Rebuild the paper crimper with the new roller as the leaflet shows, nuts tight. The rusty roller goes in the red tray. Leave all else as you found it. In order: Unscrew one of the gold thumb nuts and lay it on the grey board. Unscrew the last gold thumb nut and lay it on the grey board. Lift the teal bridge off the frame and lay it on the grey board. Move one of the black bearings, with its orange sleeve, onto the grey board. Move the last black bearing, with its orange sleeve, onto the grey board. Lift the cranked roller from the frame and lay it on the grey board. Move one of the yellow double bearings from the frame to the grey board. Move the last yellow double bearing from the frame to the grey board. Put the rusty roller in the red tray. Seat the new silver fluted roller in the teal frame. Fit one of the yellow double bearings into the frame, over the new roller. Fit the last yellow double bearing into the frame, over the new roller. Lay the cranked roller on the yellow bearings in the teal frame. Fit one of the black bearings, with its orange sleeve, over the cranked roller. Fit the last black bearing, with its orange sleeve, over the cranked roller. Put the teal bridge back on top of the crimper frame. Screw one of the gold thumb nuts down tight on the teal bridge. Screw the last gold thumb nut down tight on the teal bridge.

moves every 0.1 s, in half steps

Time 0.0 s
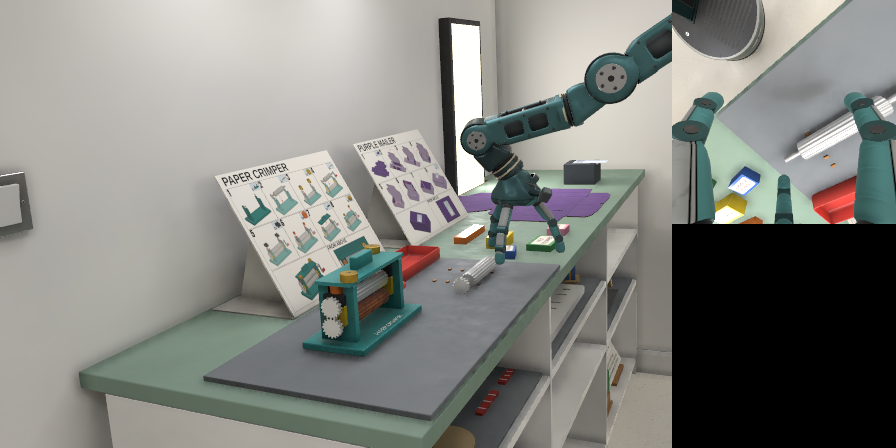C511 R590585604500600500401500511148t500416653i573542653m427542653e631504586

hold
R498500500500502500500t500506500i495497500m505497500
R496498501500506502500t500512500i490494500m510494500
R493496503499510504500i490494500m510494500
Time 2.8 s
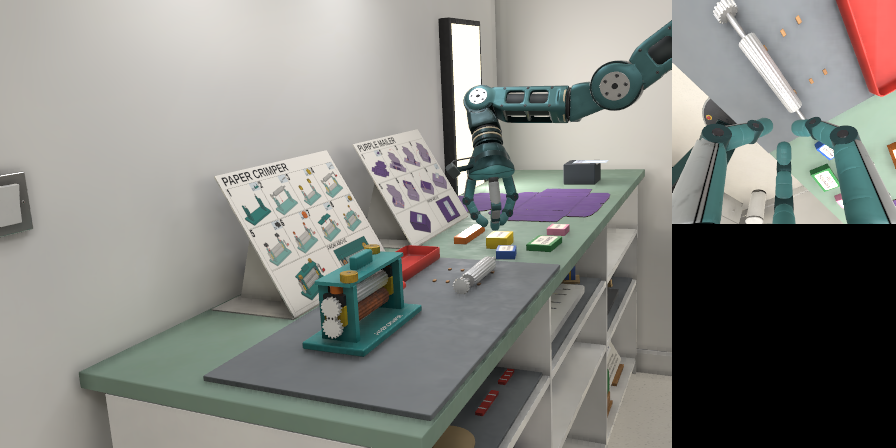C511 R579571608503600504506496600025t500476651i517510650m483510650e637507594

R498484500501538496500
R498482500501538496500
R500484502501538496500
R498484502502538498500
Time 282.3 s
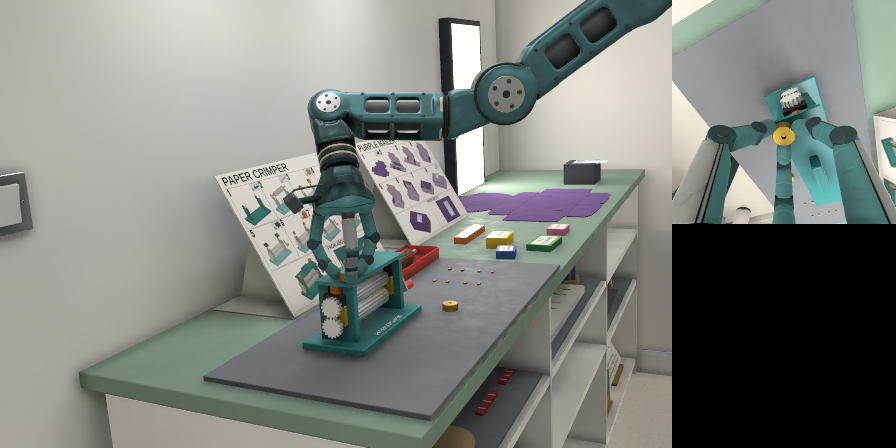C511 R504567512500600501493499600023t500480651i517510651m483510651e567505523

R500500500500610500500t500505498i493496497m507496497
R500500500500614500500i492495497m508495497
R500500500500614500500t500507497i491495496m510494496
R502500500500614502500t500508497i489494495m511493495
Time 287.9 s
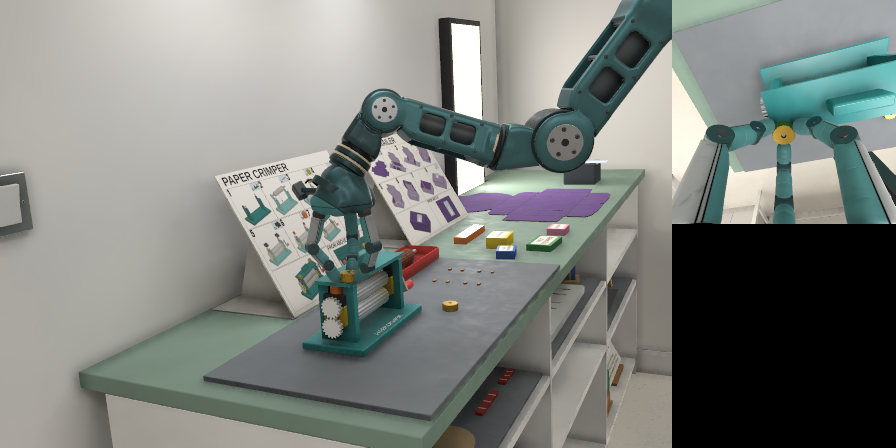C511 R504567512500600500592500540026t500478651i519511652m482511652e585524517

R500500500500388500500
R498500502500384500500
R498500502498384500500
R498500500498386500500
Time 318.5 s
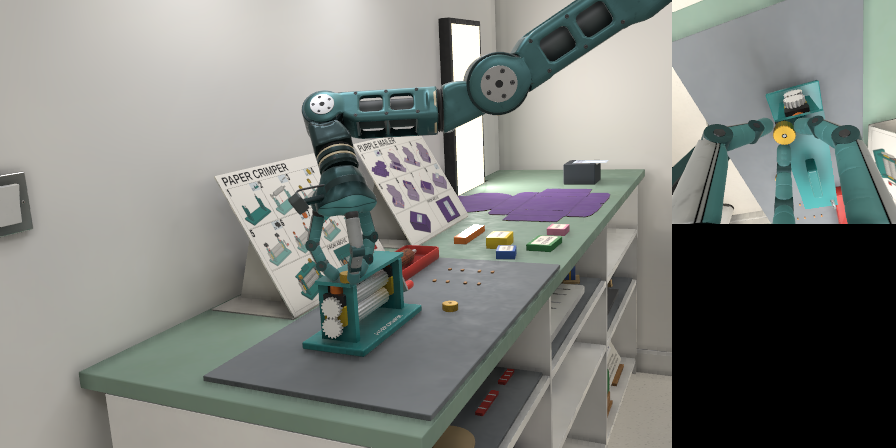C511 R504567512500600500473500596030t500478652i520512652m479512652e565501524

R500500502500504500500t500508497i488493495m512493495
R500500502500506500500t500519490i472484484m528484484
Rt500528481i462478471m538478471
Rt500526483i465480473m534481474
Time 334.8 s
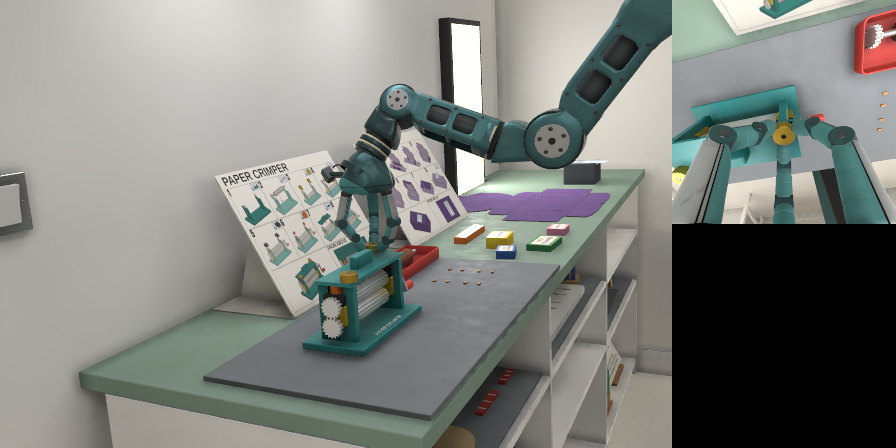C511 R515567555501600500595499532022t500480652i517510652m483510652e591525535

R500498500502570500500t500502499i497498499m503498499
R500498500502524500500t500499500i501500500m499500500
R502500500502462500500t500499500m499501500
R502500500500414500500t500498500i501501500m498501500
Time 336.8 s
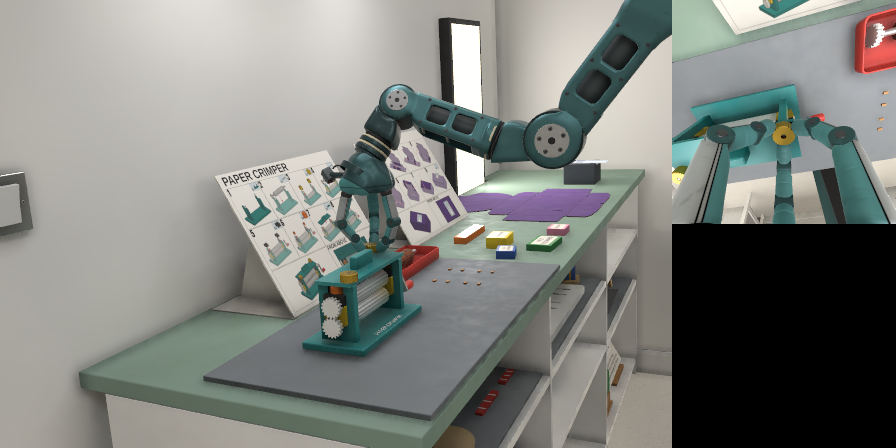C511 R515567555501600499595499532022t500480651i516509651m484509651e591525535

R500498500502570502500t500502500i497498499m503498499
R500498500502522502500t500499500i501500500m499500500
R500498500500462500500t500498500i501501500m499501500
R500500500500414498500
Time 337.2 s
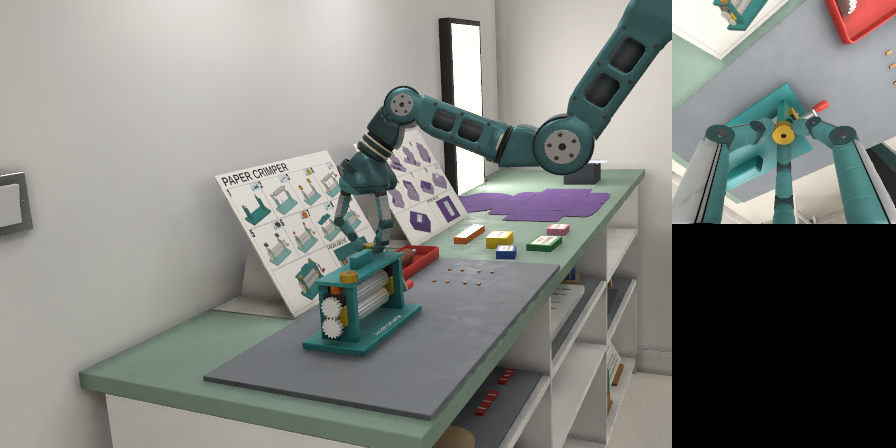C511 R515566555500600500600500503026t500478652i518510652m482510652e592526533

R500500500500390498500
R500500500500384500500
R500500500498384500500
R498500500498386500500
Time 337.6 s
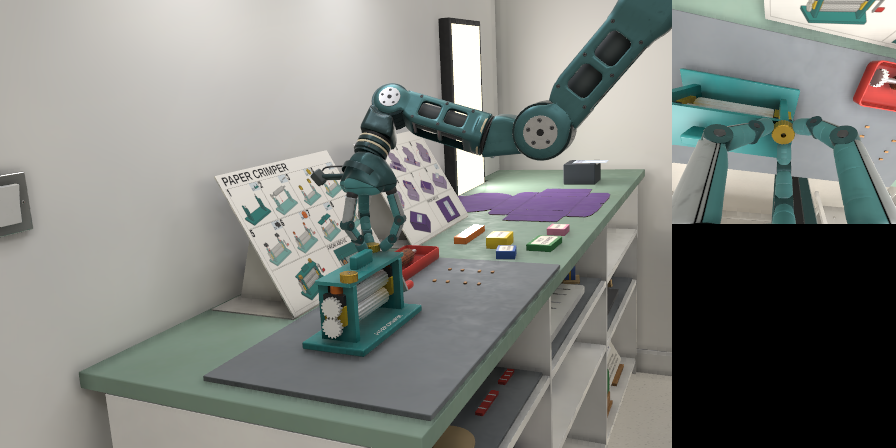C511 R515567555501600501567499574027t500477651i519511652m482510651e586520540

R498498502498386500500t500501500
R498498500498392500500
R500498498498430502500
hold
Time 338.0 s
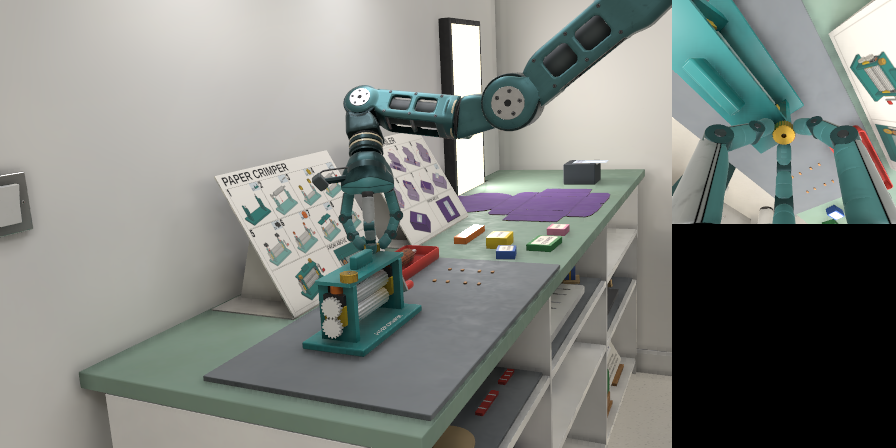C511 R515566555500600500504500600027t500478651i519511652m482511652e576509545

R500500500500496500500
hold
R500500500
Rt500500501i501500500m501500501
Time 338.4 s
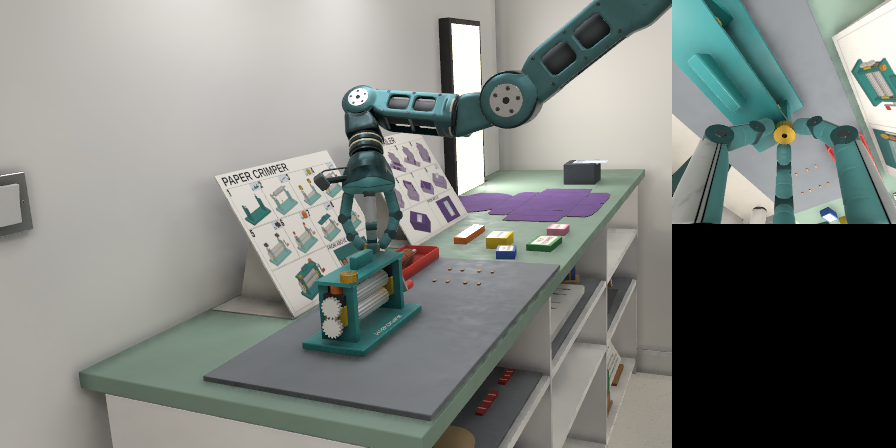C511 R515566555500600500502500600027t500478651i519511652m482511652e576508545

Ri498499499m501500500
R500500500500510500500t500503499i494496498m505497498
R500500500500548500500t500507497i489494495m510494495
R500500500500588500500t500509496i487493494m512493494
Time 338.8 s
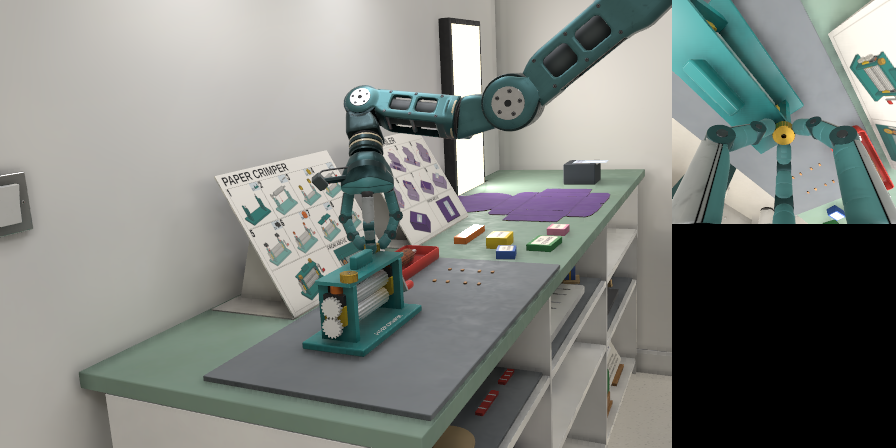C511 R515567555500600500515500599024t500479651i517510651m483510652e578511544

R502500500500608500500
R502500498500612500500
R502500498502614500500
R502500498502614500500
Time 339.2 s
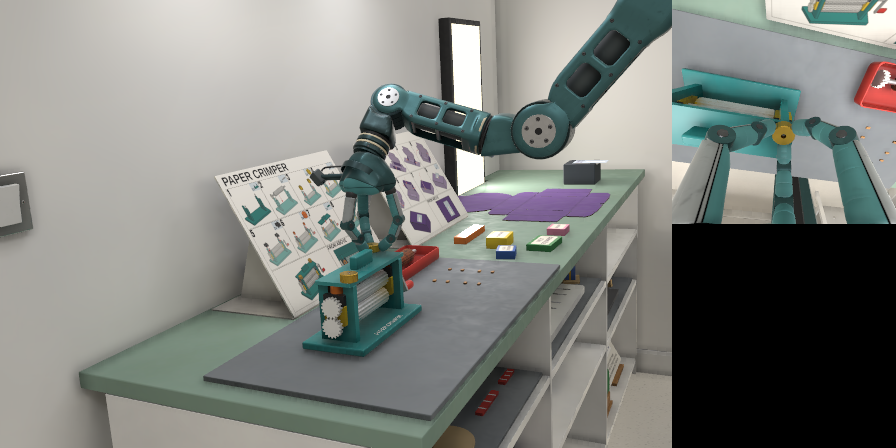C511 R515567555501600500581499559023t500480651i517510651m483510651e588522539

R500500498500614500500
R500500500500606500500t500505498i492495496m508495496
R500498500502570502500t500502499i497498499m503498499
R500498500502522500500t500499500i501500500m499500500
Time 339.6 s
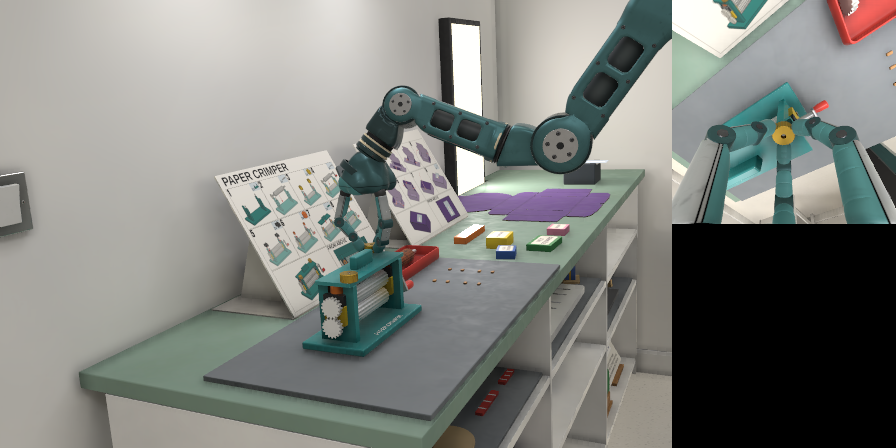C511 R515567555500600499600500494023t500480651i517510651m483510652e592527533

R500500500502462498500t500499500
R500500500500414498500t500499500
R502500500500388500500
R500500502500384502500
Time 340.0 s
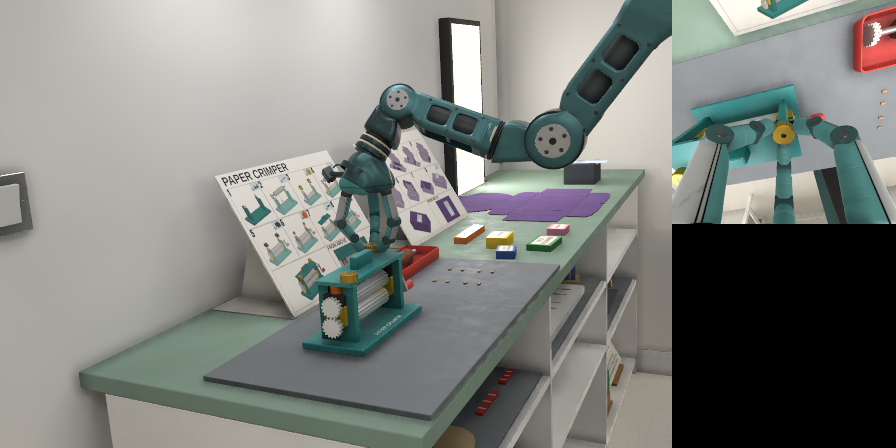C511 R515567555501600501591499541026t500478652i518511652m482510651e590524537

R500500502498386502500
R498500500498384500500
R498498500500384500500
R498498500500392500500t500498501i501501501m500500501
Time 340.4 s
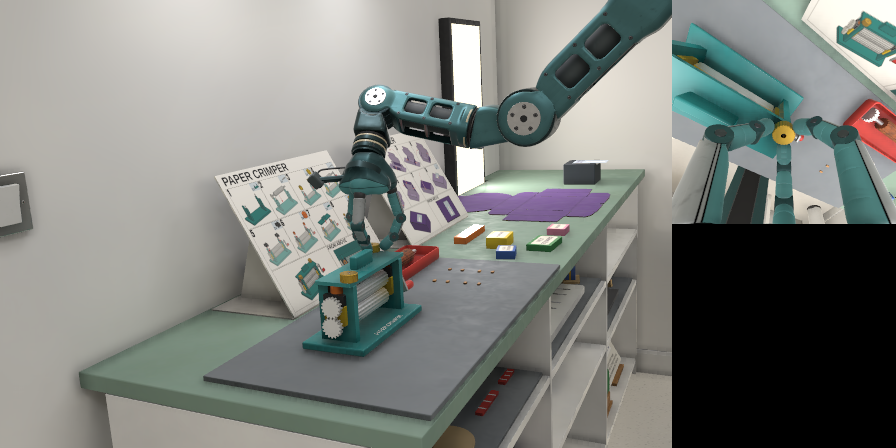C511 R515567555500600501533499594026t500478652i519511652m482510651e581514543

R500498498498432500500t500501500i498499500m502499500
R500500498498482500500t500505498i492496497m507496497
R500502500500542500500t500510496i487492494m513493494
R500500500502588500500t500509496m512493493
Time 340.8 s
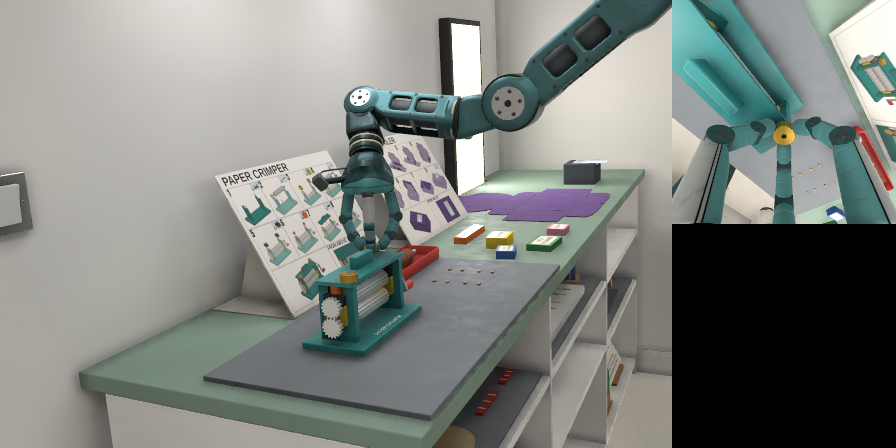C511 R515567555500600500515500599023t500480651i517510651m483510652e578511544

R502500500500610500500t500508497m512493494
R502500500500614500500
R500500500500614500500
R500500500502614500500
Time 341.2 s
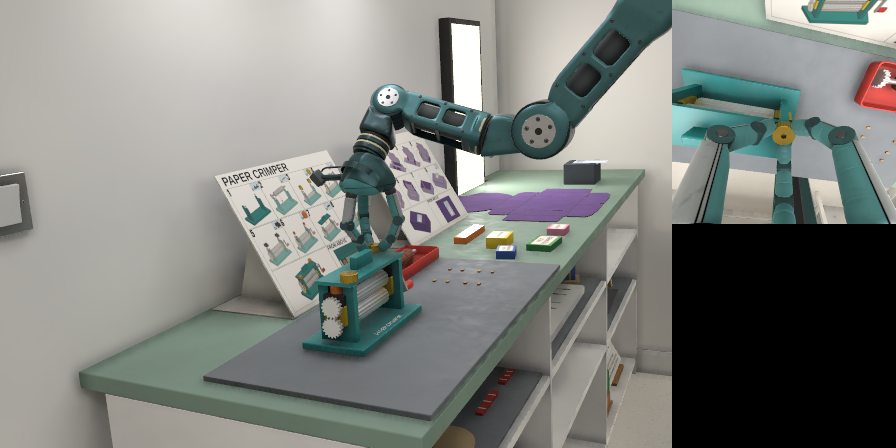C511 R515567555501600500581499559022t500480651i516510651m483510651e588522539

R502498500502614500500
R500498500502606502500t500506498i492495496m509495496
R500498500502570502500t500502499i497498499m503498499
R500498500502522500500t500499500i501500500m499500500
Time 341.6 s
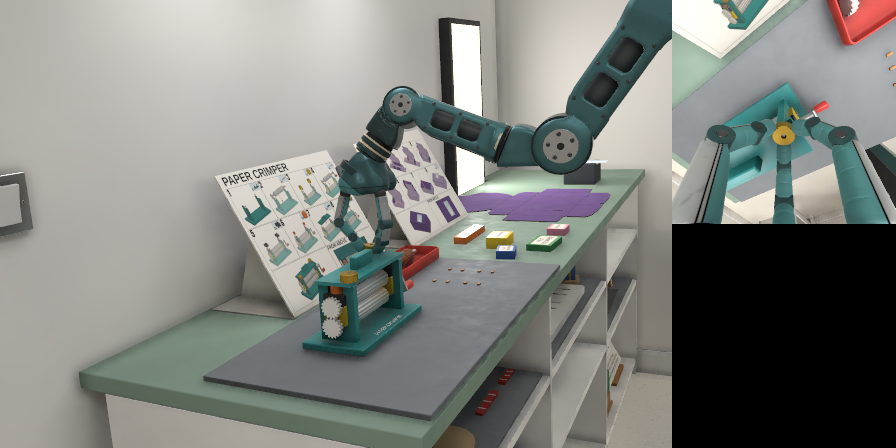C511 R515567555500600500600500494023t500480651i517510652m483510652e593527533

R500500500500462500500i501501500
R502500500500414500500
R502500500500388500500
R498500500500384500500
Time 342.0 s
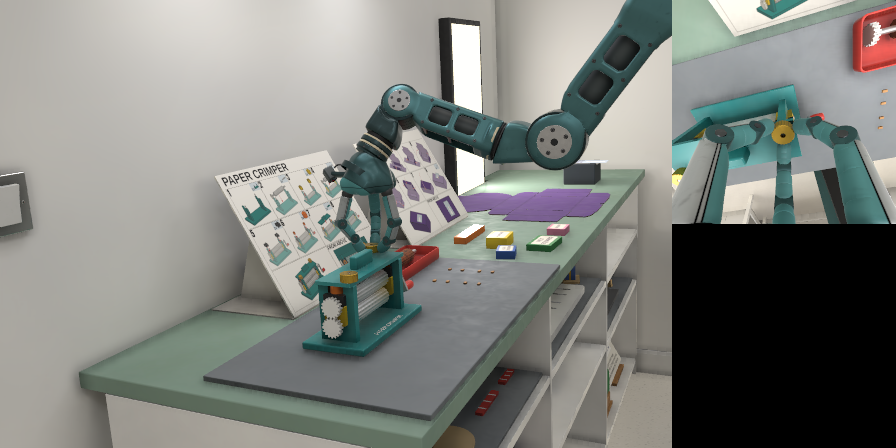C511 R515567555500600501592499540026t500478652i518511652m482510652e590524537

R498500500498384500500
R500500500498386500500
R500498502500386500500
R498498500500392500500t500498501i501500500m501500501
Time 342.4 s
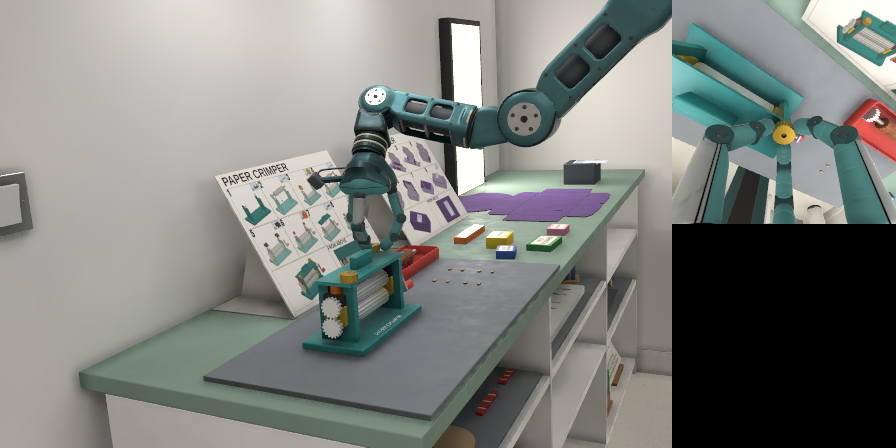C511 R515567555500600501533499594026t500478651i519511652m482510652e581514543

R498498500498432500500t500502500i496498499m503498499
R500498500498482500500t500506498i491495496m508495496
R500500502500542500500t500510496i486492493m513493493
R500500500502586500500t500506497i489494495m510494495
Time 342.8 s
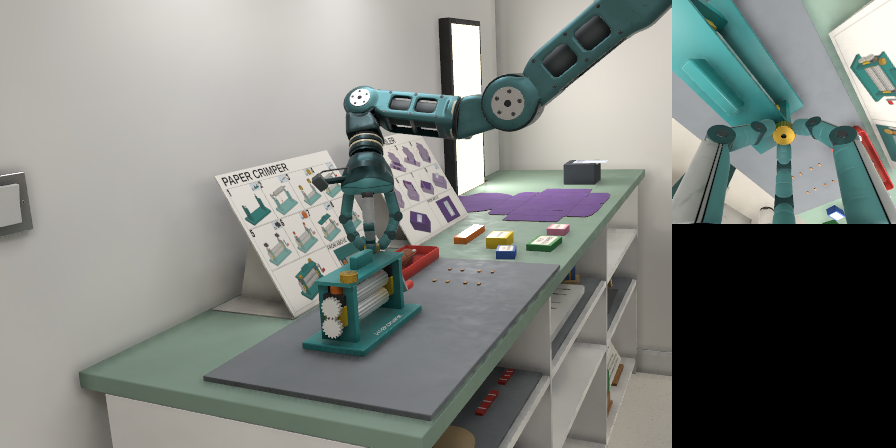C511 R515567555500600500515500599023t500480651i517510651m483510651e577511544

R502500500500610500500
R502500500500614500500t500506498i489494495m511494495
R500500500500614500500t500507497i488493494m511494494
R500500500502614500500
